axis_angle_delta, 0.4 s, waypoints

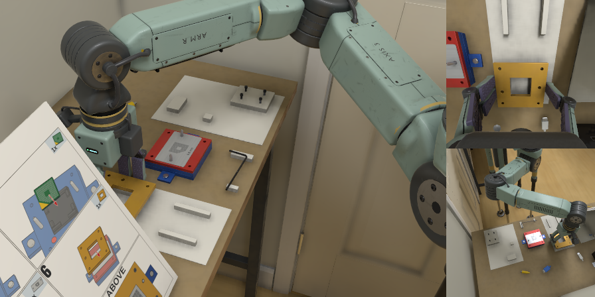R 703 -84 24, 0 0 -100, 24 97 0, 90. Base. Camera 494 461 594, 6 -76 -64, -99 -10 3

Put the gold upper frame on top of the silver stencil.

position: -2.1 -3.3 3.4; rotation: -0.15 -0.79 -0.60 0.1; gripper: 8.0
base: 0.0 0.0 0.0
